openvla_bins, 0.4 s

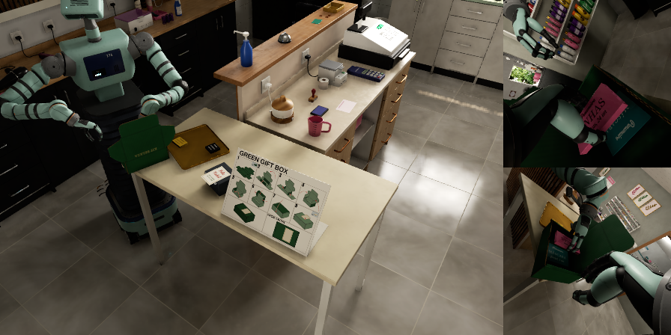R -733 -136 1834, 19 80 57, 98 -13 -15, 26, tips 13 20 105, 18 59 105, 3 58 105. L -549 -121 1930, 16 86 49, 84 -38 40, 52, tips 13 -6 105, 18 -70 106, 4 -71 105. Base. Camera 2113, -2 -76 -65

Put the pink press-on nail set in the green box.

128 128 128 128 128 128 81 128 128 128 128 128 128 128 128 128 127 162 152 128 128 128 116 128 128 128 128 128 128 128 128 128 128 128 128
